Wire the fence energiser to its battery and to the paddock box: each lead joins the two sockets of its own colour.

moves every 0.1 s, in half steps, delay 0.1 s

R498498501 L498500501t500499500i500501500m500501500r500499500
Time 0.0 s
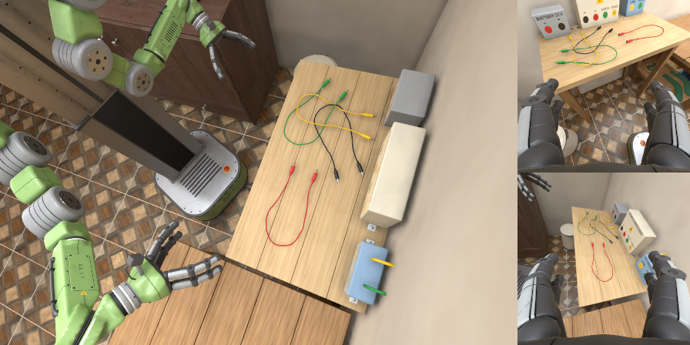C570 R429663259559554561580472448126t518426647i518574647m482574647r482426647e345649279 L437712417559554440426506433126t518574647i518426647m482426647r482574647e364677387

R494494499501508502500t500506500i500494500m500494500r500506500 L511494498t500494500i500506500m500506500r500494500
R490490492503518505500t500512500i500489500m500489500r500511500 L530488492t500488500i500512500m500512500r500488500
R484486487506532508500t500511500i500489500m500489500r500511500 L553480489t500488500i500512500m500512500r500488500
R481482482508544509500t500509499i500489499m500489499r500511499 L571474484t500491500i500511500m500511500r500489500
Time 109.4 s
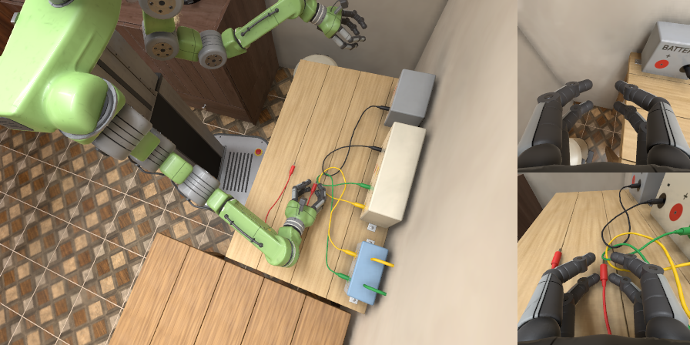C570 R495741307537548580591500458023t518480647i518519647m482513647r482488647e412703305 L540721432581557486483500401032t518523646i518476646m482476647r482524647e417703424

Rm498489495r499511494
Rm497489495
Rm497489495
Rm497489495
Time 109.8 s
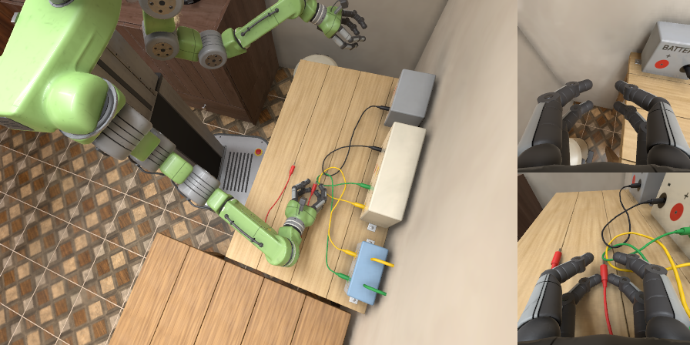C570 R495741307537548580591500458027t518478647i518521646m482513646r482489645e412703305 L540721432581557486483500401032t518523646i518476646m482476647r482524647e417703424

Rm497489495
Rm496490495
hold
hold
R494486492
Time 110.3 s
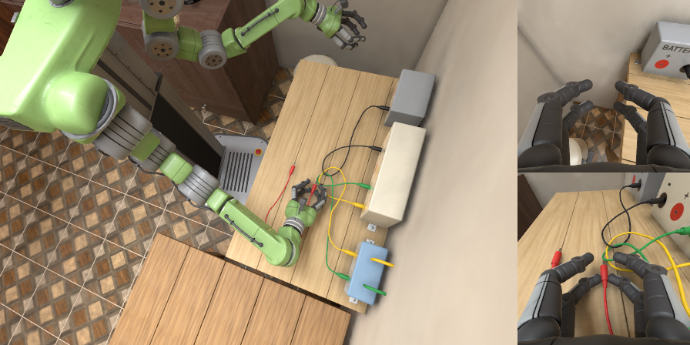C570 R495741307537548580591500458027t518478647i518521646m482513645r482489645e412703305 L540721432581557486483500401032t518523646i518476646m482476647r482524647e417703424

R492470484
R492448484
R494432492500504500500
R507424503502516499500
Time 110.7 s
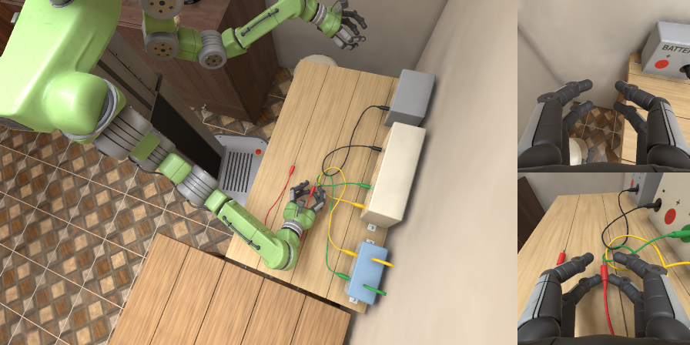C570 R494736305537548580591500458027t518478647i518521646m482513645r482489644e412701305 L540721432581557486483500401032t518523646i518476646m482476647r482524647e417703424

R521430517502532499500e470510530 Le500498500
R534448525502546499500
R540466531502554499500
R544480533502558499500
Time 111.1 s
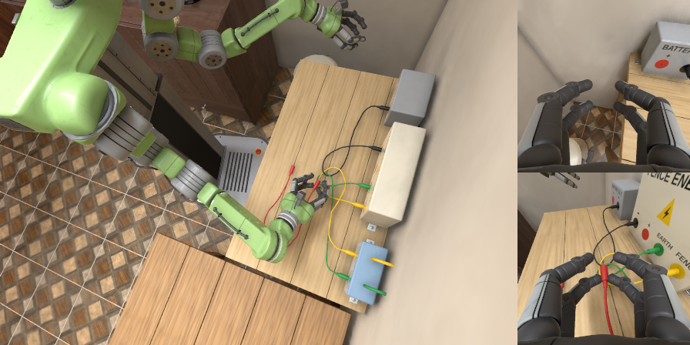C570 R499722307553548570580500440027t518478647i518521646m482513645r482489644e406702311 L540721432581557486483500401032t518523646i518476646m482476647r482524647e416703424

R547488534501560497500
R547494534501562497500
R545498535499562498500
R542506537499562498500
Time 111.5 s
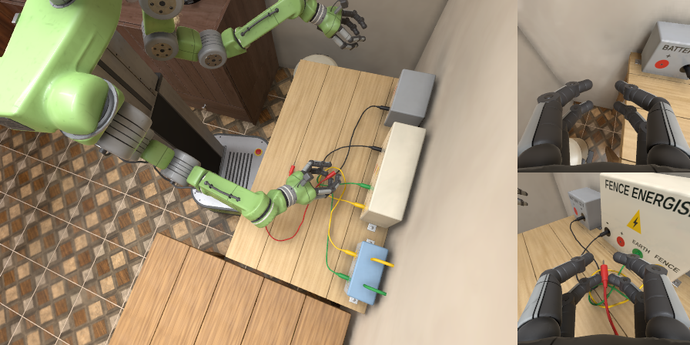C570 R509719313577547542548501412027t518478647i518522646m482513645r482489644e394705321 L540721432581557486483500401032t518523646i518476646m482476647r482524647e417703424

R540512538501560497500
R537516538499558496500
R537520538498556497500
R538526535499556498500
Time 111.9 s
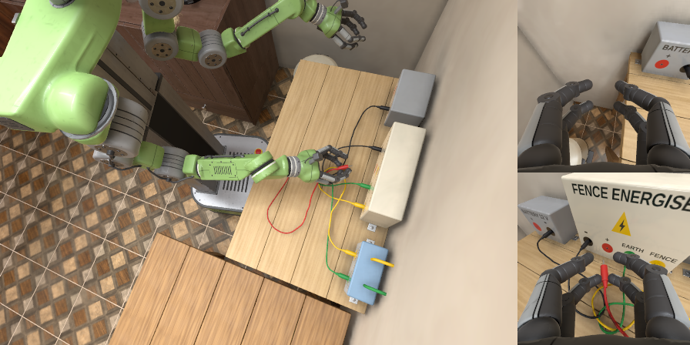C570 R518721320588547506507500400027t518478647i518522646m482513645r482490644e388705324 L540721432581557486483500401032t518523646i518476646m482476647r482524647e417703424

R540530531499556498500
R541528521498548497500
R541528511498538497500
R533524502499524498500
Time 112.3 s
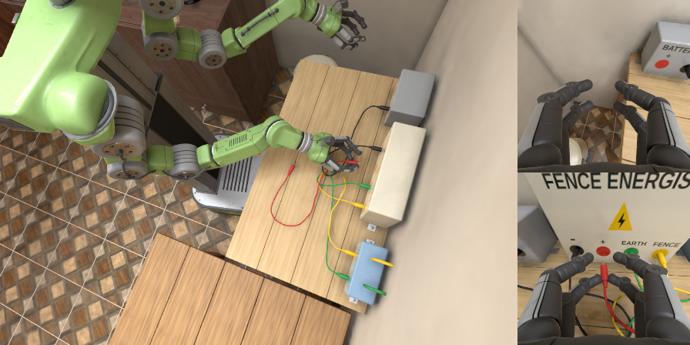C570 R527727325585546472469500405027t518478647i518522646m482513645r482490644e399707326 L540721432581558486483500401032t518523646i518476646m482476647r482524647e417703424

R524518496
R513510494
R502504496503500501500
hold
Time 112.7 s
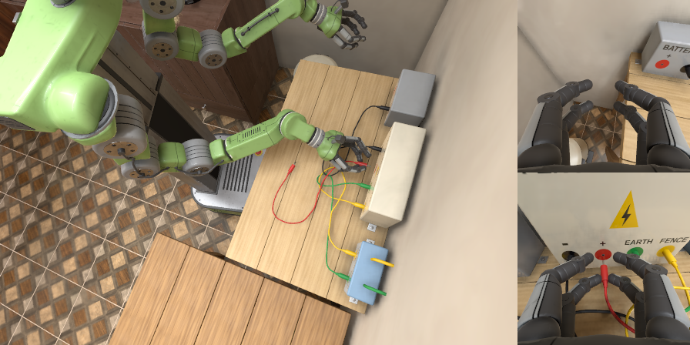C570 R533731324581545463459499409027t518478647i518522646m482513645r482490644e407707328 L540721433581557486483500401032t518523646i518476646m482476647r482524647e416703424

hold
hold
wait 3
R498498497
hold
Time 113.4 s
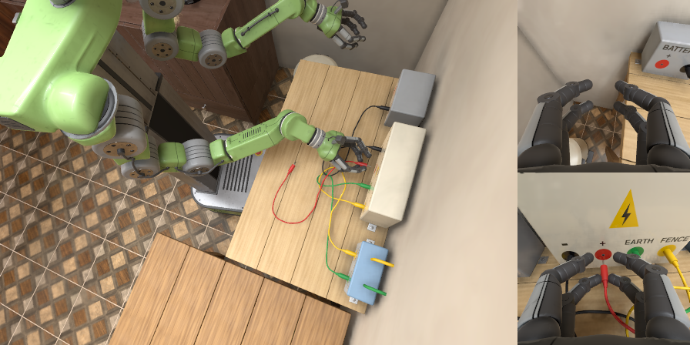C570 R533731324581545464459500409027t518478647i518522646m482513645r482490644e407707328 L540721433581557486483500401032t518523646i518476646m482476647r482524647e416703424

hold
hold
Rt500515499
Rt500527490
Rt500527489
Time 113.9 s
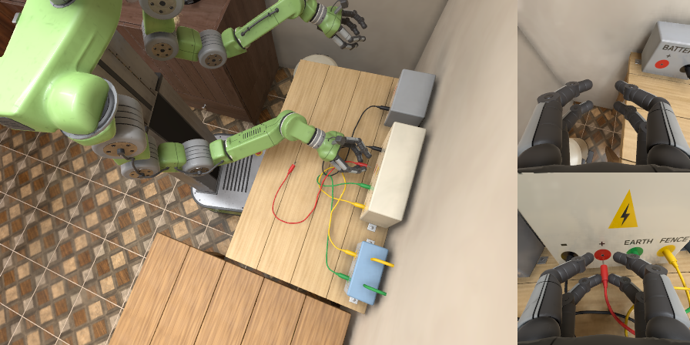C570 R533731324581545464459500409027t518479647i518522646m482513645r482490644e407707328 L540721433581557486483500401032t518523646i518476646m482476647r482524647e416703424

Rt500518490
Rt500507496
hold
hold
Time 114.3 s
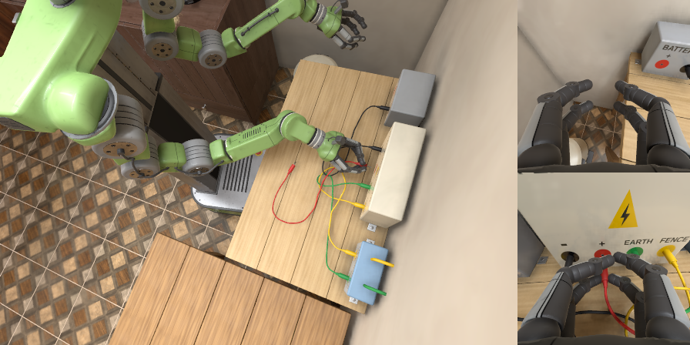C570 R533731324581545464459500409000t518508636i518522646m482513645r482490644e407707328 L540721433581557486483500401032t518523646i518476646m482476647r482524647e416703424

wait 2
R500498500
R503498498500502500500
R507498496
R508500494501502502500
R508500494501502502500
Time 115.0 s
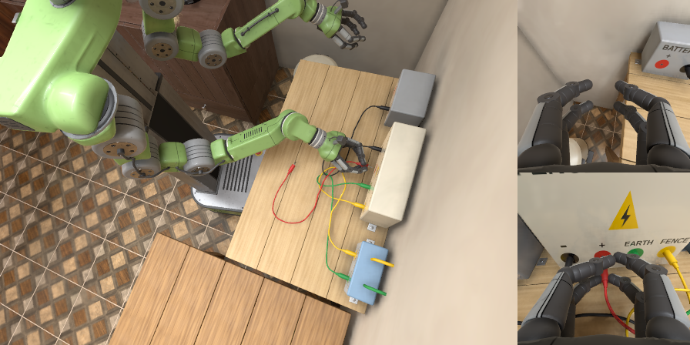C570 R534731324581545463458500409000t518509636i518522646m482513645r482490644e409706328 L540721433581557486483500401032t518523646i518476646m482476647r482524647e416703424

R508498494
R507498496
R508498497
R508498497
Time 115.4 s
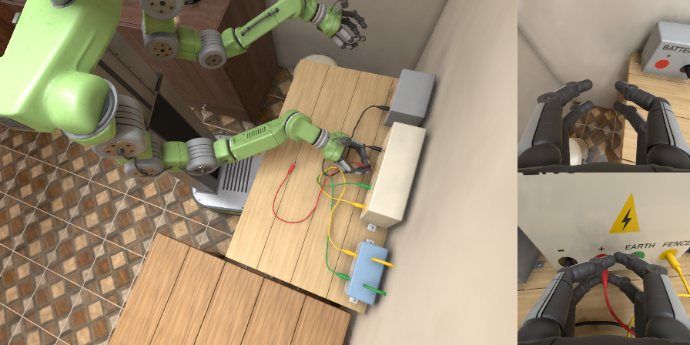C570 R536731323580546462458500409000t518509636i518522646m482513645r482490644e411706329 L540721433581557486483500401032t518523646i518476646m482476647r482524647e416703424

R508498494
R508498494
R508498494
R508498494
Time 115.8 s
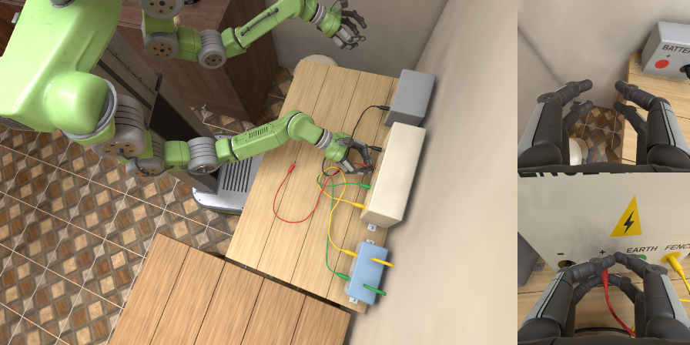C570 R538731322580546462458500409000t518509636i518522646m482514645r482490644e413706329 L540721433581557486483500401032t518523646i518476646m482476647r482524647e416703424

hold
hold
hold
hold
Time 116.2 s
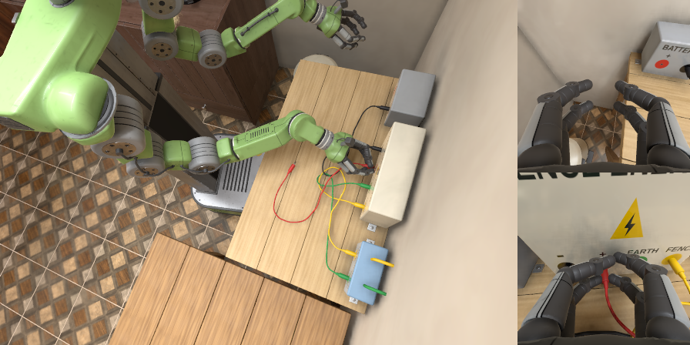C570 R539731322580547462458500409000t518509636i518522646m482514645r482490644e413705329 L540721433581557486483500401032t518523646i518476646m482476647r482524647e417703424

hold
R499498498m500494498r500505498
R497498499m500499500r500501500
R494500499500500500500t500499500i500501500m500501500r500499500
R493500500500498500500t500498500i500502500m500501500r500499500
R488502501501492502500t500497501i500503500m500502500r500498500
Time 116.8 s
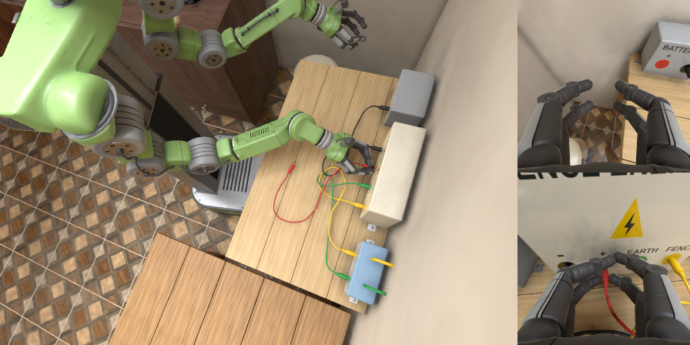C570 R538731322580547462458500409000t518509636i518522646m482515645r482489644e413705329 L540721433581557486483500401032t518523646i518476646m482476647r482524647e417703424

R485502503502488503500t500497501i500504500m500503500r500498500
R488500501501490502500t500481506i500508500m500509500r500489501
R494498499500496500500t500477508i500506500m500508501r500489502
Rt500477508i500503500m500505501r500491502
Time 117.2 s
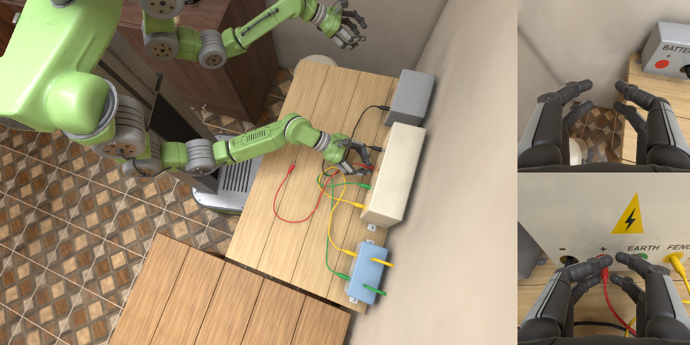C570 R536732323582548468464500407008t518502638i518526647m482518645r482486644e410706328 L540721433581557486483500401032t518523646i518476646m482476647r482524647e416703424

R500498500t500486505i500499500
Rt500492503i500496500
Rt500496501i500495500
hold
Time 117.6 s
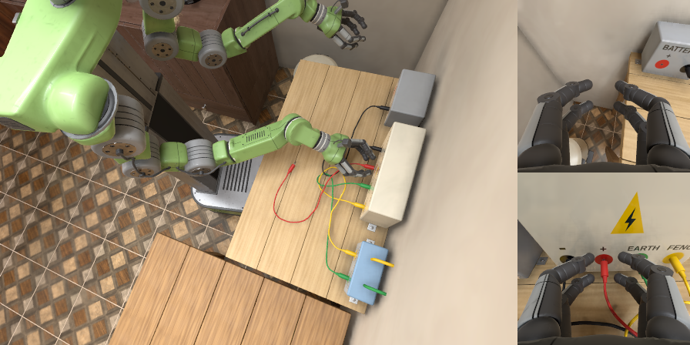C570 R537732323582548468464500407033t518480646i518529647m482524646r482477646e410706328 L540721433581557486483500401032t518523646i518476646m482476647r482524647e417703424

Rt500499500
Rt500499500
R494498499
hold
R496500501
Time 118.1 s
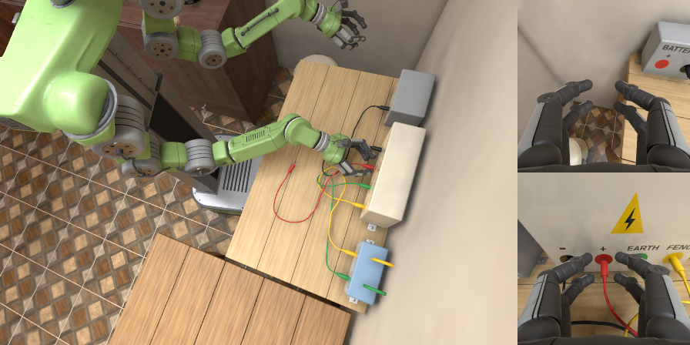C570 R536732323582548468464500407032t518477646i518524647m482524646r482477646e409706327 L540721433581557486483500401032t518523646i518476646m482476647r482524647e416703424

hold
hold
hold
Rt500502500i500497500m500489500r500512500
Rm500482493r500518493
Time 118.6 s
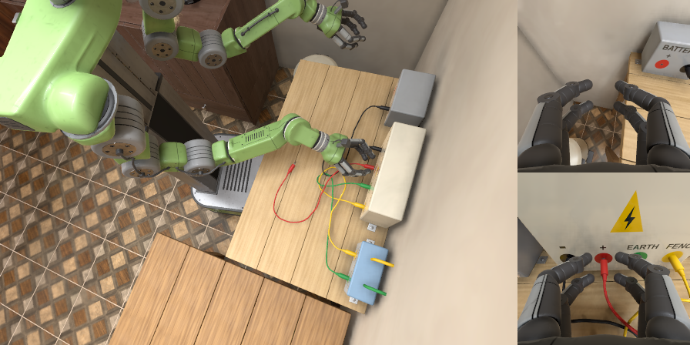C570 R536732323582548468464500407032t518476646i518524647m482523646r482477646e409706327 L540721433581557486483500401032t518523646i518476646m482476647r482524647e416703424

Rt500502500m500482493r500518493
Rm500482492r500518492
Rm500483491r500517491
hold
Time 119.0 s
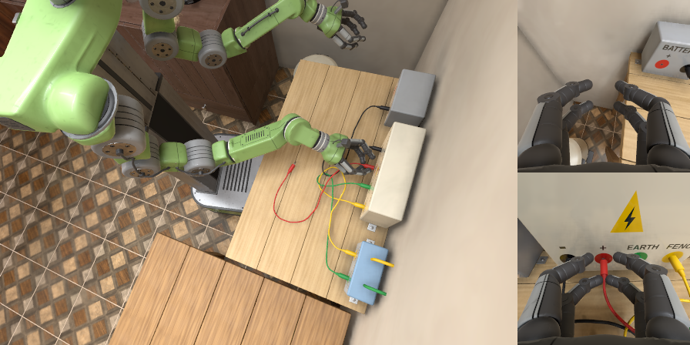C570 R536732323582548468464500407027t518478646i518522646m482510642r482491642e409706327 L540721433581557486483500401032t518523646i518476646m482476647r482524647e416703424

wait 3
R499498498
R502496496
R508494494
R512494492
R514494493
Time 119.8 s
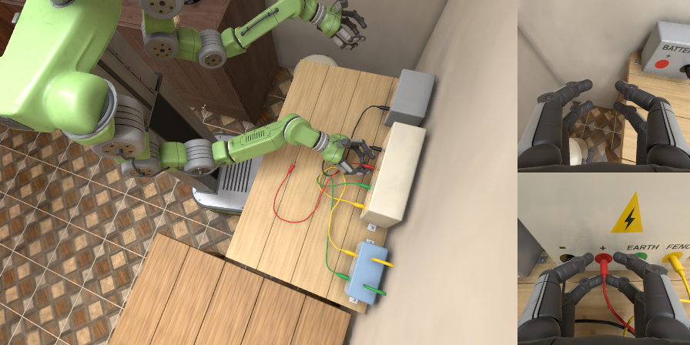C570 R536732323581549468464500407027t518478646i518521646m482510642r482491642e410706328 L540721433581557486483500401032t518523646i518476646m482476647r482524647e416703424

R516496492
R516496492
R516494492
R516494492
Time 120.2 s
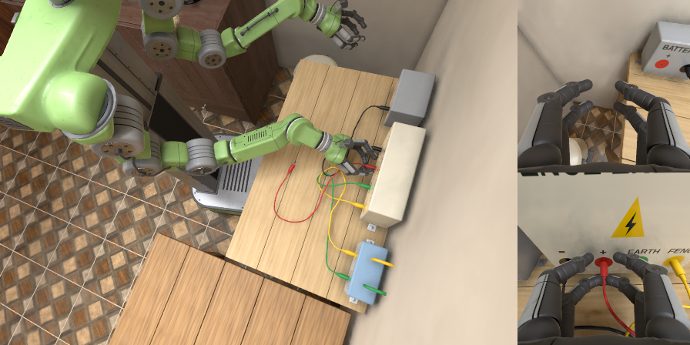C570 R538731322581549468464500407027t518478646i518521646m482510642r482491642e412705328 L540721433581557486483500401032t518523646i518476646m482476647r482524647e417703424

R519492489
R523490487
R527490487
R532488486
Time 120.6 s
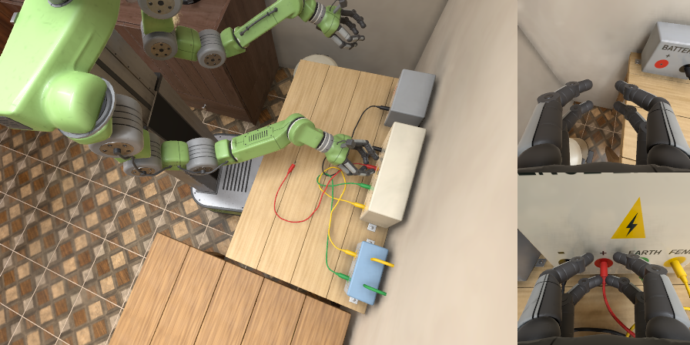C570 R538731322581550468464499407027t518478646i518521646m482510641r482490641e413705328 L539721433581557486483500401032t518523646i518476646m482476647r482524647e417703424

R533488485i500500501
R505504497500500500500
Rt501501501
R507506496
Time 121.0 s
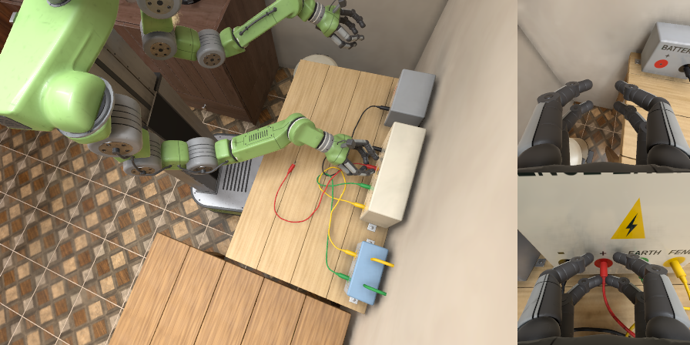C570 R538731322580550468464499407027t518479646i518521647m482509641r482490642e413705328 L539721433581557486483500401032t518523646i518476646m482476647r482524647e416703424

hold
hold
hold
R504502495
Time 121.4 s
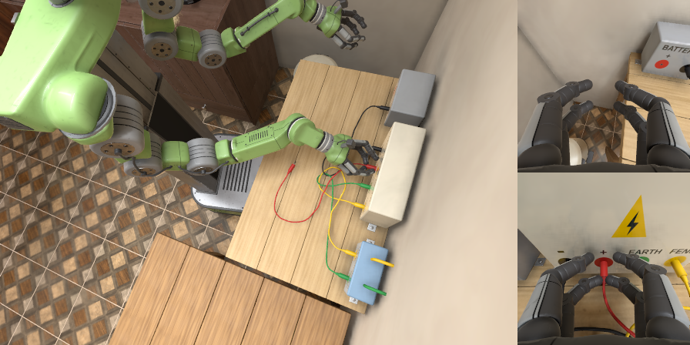C570 R538732322580550468464499407026t519479647i518521647m482509641r482491642e413705328 L540721433581557486483500401032t518523646i518476646m482476647r482524647e417703424

R498502497
R494502499
R491502501t499499499
Rt499499498
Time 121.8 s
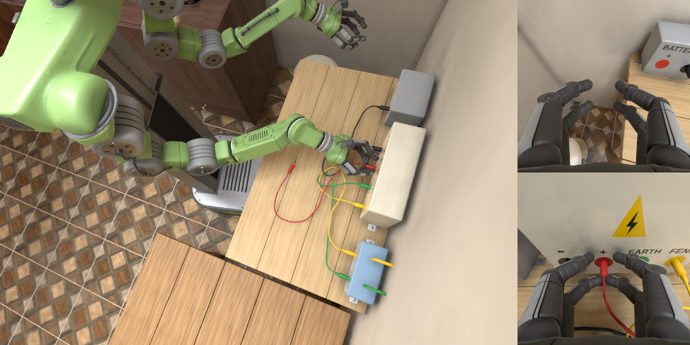C570 R538732322581550468464499407026t519479647i518521647m482509642r482491642e412705328 L540721433581557486483500401032t518523646i518476646m482476647r482524647e417703424

R491502501t499499499
hold
hold
hold
Rt500498501i500502500m500518506r500483505 L487500480499508503500
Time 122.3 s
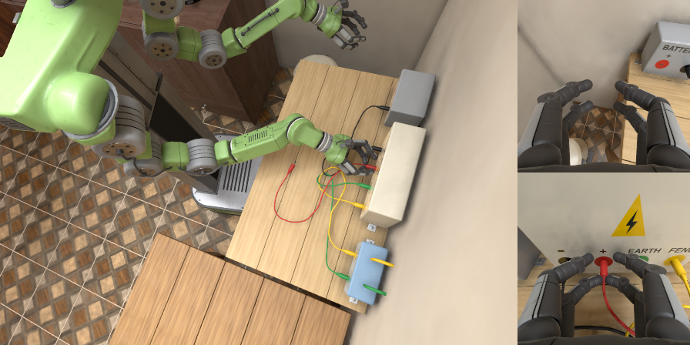C570 R538732322581550468464499407027t518478646i518521647m482509642r482491642e411705328 L540721432581557486483500401032t518523646i518476646m482476647r482524647e416703424

R490498499m500521506r500479506 L476502461502518506500
R481484501m500523506r500477506 L464504440504530514500
R472464497m500508501r500491501 L459504424507538517500
R459458475501500502500m500498499r500502499 L457506414508546519500
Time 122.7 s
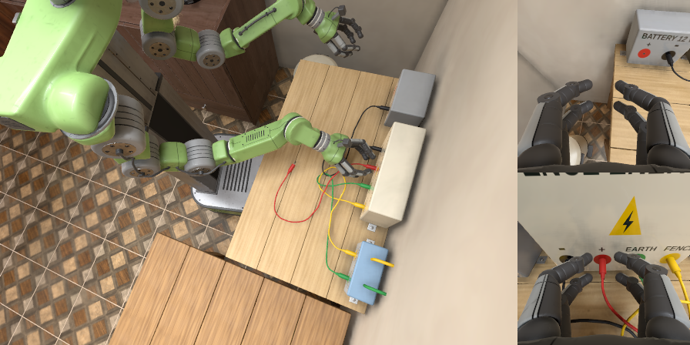C570 R536731322580550468464499407030t518477647i518523647m482526648r482474648e410705327 L536722425575562478472500404032t518523646i518476646m482476647r482524647e415702423

R447464446 L453508409509550521500
R446476423501500502500m500496499 L452506407512550521500
R447488410501500502500 L449508406513550520500
R450496404502502503500r500501500 L449508406514552517500
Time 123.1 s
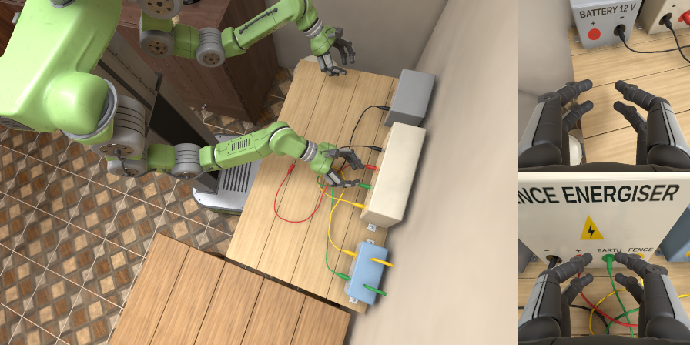C570 R525723310580552469464499407031t518476647i518523647m482525647r482475647e400705325 L524724404552575459438500421032t518523646i518476646m482476647r482524647e417699422

R450498404502502503500 L449508406516552516500
R451496405501500504500 L450508408517550515500
R451496405501500504500 L449508406519550514500
R451496405 L449508406519550511500
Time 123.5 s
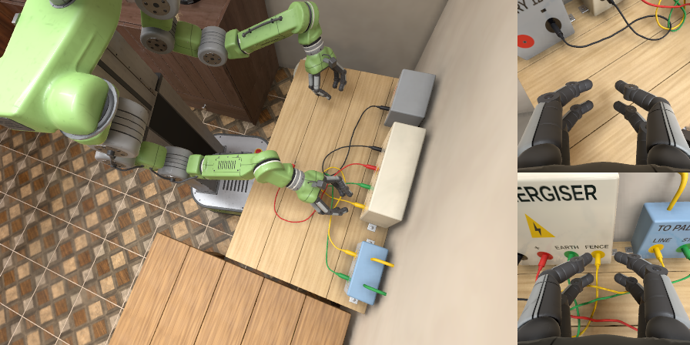C570 R514723290578554470464500407031t518476647i518523647m482524646r482476647e392704323 L513727384528585454414500449032t518523646i518476646m482476647r482524647e422696420

R451496405501502502500 L447510406520550508500
R449498406501502504500 L446508409520548508500
R450498408501502504500 L444508410521548506500e524488464
R456498416 L443508408521550503500e523490458
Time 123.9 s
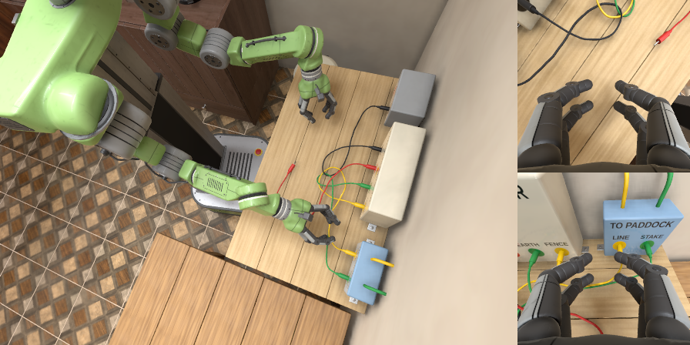C570 R504722270577556470464500407031t518476647i518523647m482524646r482476647e389703324 L502729365507592462402500482032t518523646i518476646m482476647r482524647e427692414

R463496431501500502500 L443510408523550502500e521490452
R473496448 L444510410522548500500
R480498463501502502500 L443510411521548498500
R488498482 L440510410520550494500
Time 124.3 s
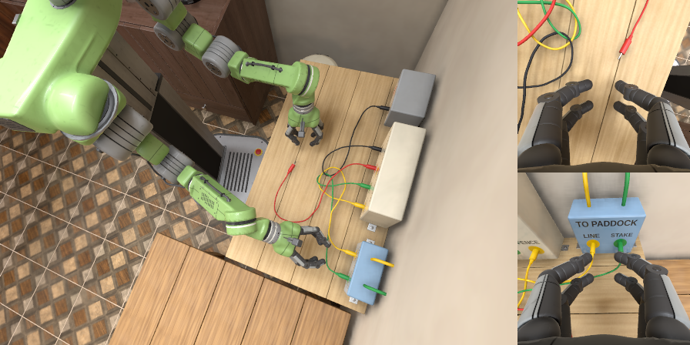C570 R497722257576557471464500407031t518476647i518523647m482524646r482476647e391703323 L490732345496597478402500518032t518523646i518476646m482476647r482524647e431690404

L441508412519548492500
R497498502498500501500 L447508425517542493500
L456506438513534494500
L466506453508524494500
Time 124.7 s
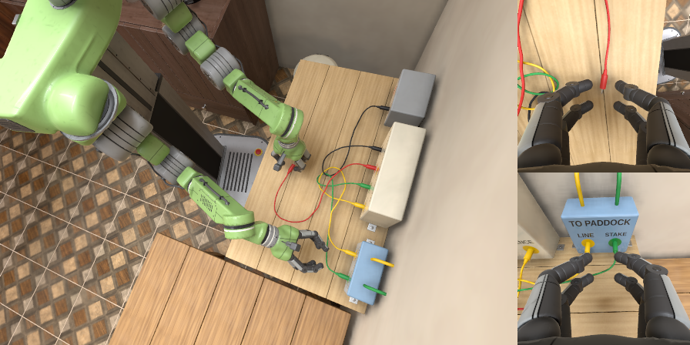C570 R496722255576558470463500407031t518476647i518523647m482524646r482476647e391703322 L478734328496600494413500550032t518523646i518476646m482476647r482524647e432687391

L476504468504516495500
L487500484
R499498503 L495498496
hold
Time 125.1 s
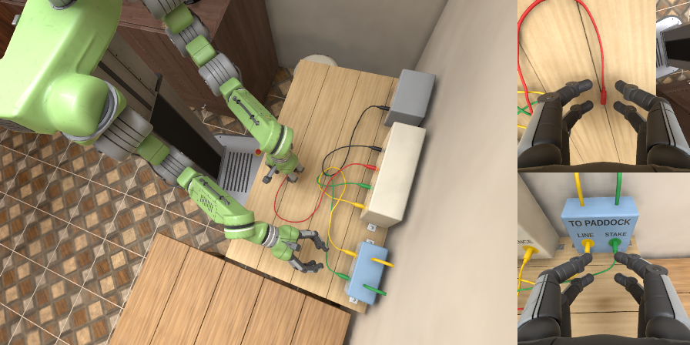C570 R496722255576558470463500407031t518476647i518523647m482524646r482476647e391703322 L474735322498600497419500558032t518523646i518476646m482476647r482524647e431686386

L497500502500500500500
hold
L498498501
L499498503
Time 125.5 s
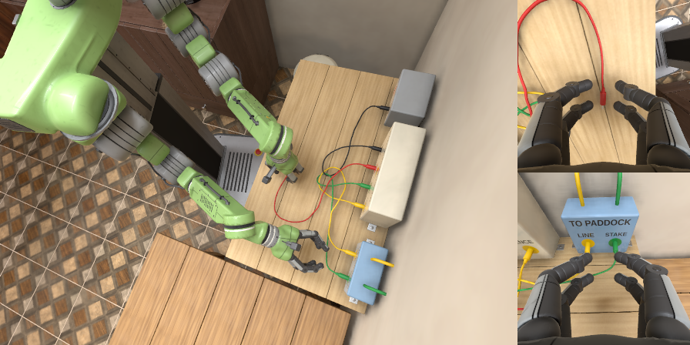C570 R496722255576558470463500407031t518476647i518523647m482524646r482476647e391703322 L474735322498600497419500558032t518523646i518476646m482476647r482524647e431686386

hold
hold
hold
R499498506 L499498503
R500498507
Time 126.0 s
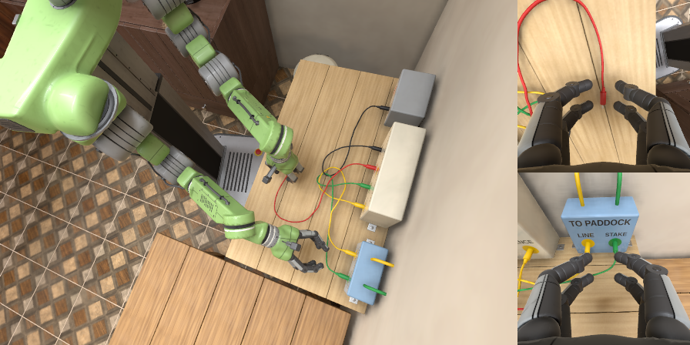C570 R496722255576558470463500407031t518476647i518523647m482524646r482476647e391703322 L474735322498600497419500558032t518523646i518476646m482476647r482524647e431686386

hold
hold
hold
L497516502t500496501i500503501m500505500r500495500
L497532502i500504501
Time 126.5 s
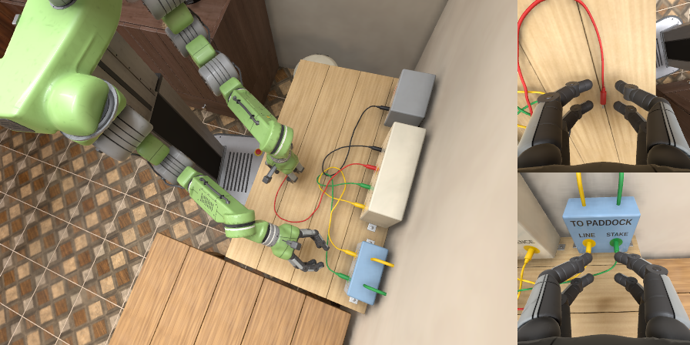C570 R497722255576558470463500407031t518476647i518523647m482524646r482476647e391703322 L474735322498600497419500558032t518523646i518476646m482476647r482524647e431686386

L498540501t500495500i500504500m500505500r500494500
Re502498499 L498536501498500501500t500496500i500506500m500505500r500496500e501524502
L498528501t500495498i500506498m500505498r500494498
L499518503t500490496i500514495m500513495r500486495
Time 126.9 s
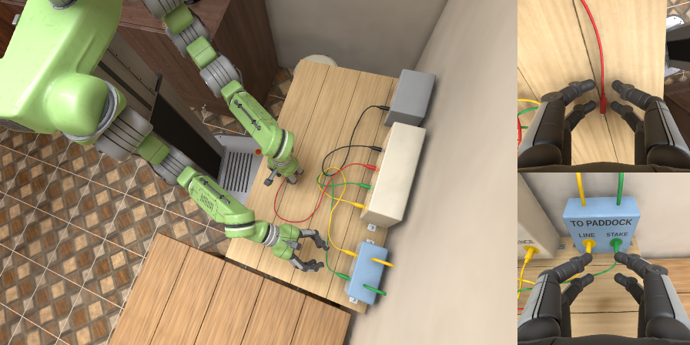C570 R497722255576558470463500407031t518476647i518523647m482524646r482476647e391703322 L474742322498600497418500558022t518518647i518480647m482481647r482518647e431690386

L499506503t500498499i500502499m500502499r500497499
R497498502 Lt500502501i500498501m500498501r500503501
Lm500496503r500505503
Lm500496502r500505502
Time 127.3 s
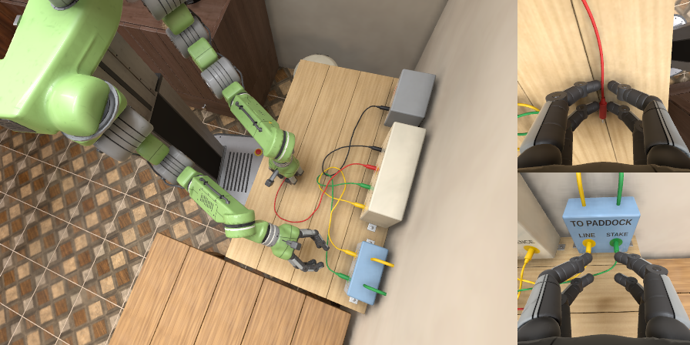C570 R496722255576558470463500407031t518476647i518523647m482524646r482476647e391703322 L474745322498600497418500558011t518514645i518486645m482486645r482513645e431691386

Li500499501m500496502r500505502
Lm500496502r500505502
Lm500496502r500506502
Lm500496502
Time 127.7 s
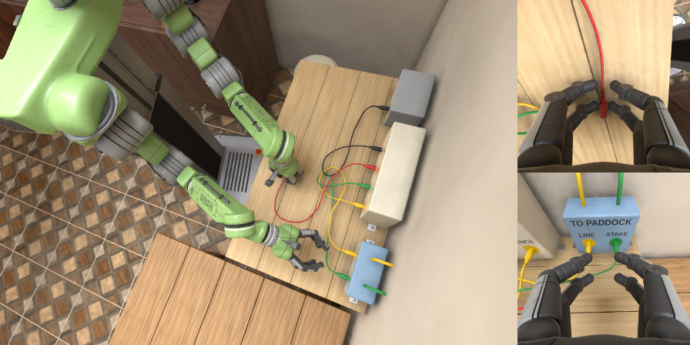C570 R496722255576558470463500407031t518476647i518523647m482524646r482476647e391703322 L474744322498600497419500558017t518516646i518483646m482485646r482515646e431691386

Lt500505500i500495500m500509499r500489498
Lm500518492r500482492
Li500496500
Lm500515493r500486493
Lm500513494
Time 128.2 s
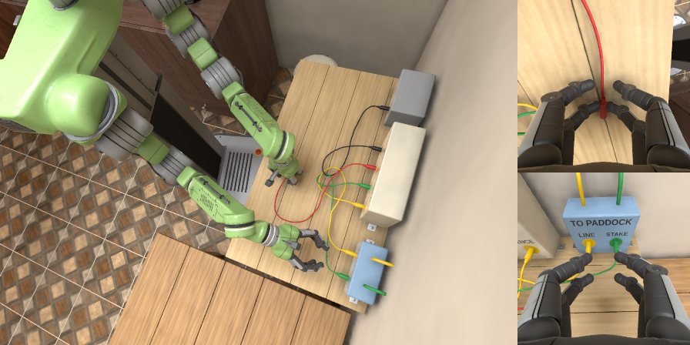C570 R496722255576558470463500407031t518476647i518523647m482524646r482476647e391703322 L474744322498600497419500558026t518521646i518479647m482488645r482511645e431691386

Li500499500
hold
Li500498500
Li500499500
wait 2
L502486506
L508470512500502500500
L519452521500508500500
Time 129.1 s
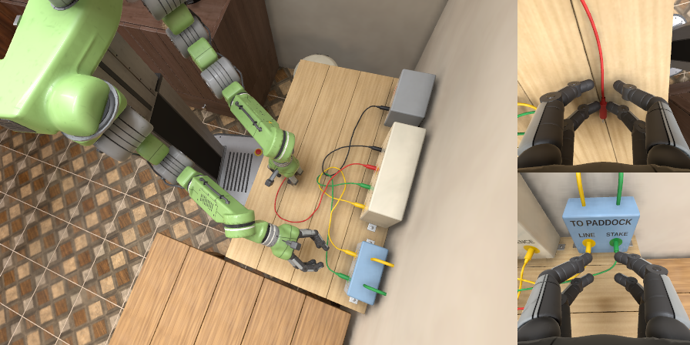C570 R496722255576558470463500407031t518476647i518523647m482524646r482476647e391703322 L474744322497600497419500558027t518521646i518478646m482488645r482511645e431691386

L529444533500518500500
L543446546500528500500
L552454559500534500500
L557466568500538500500
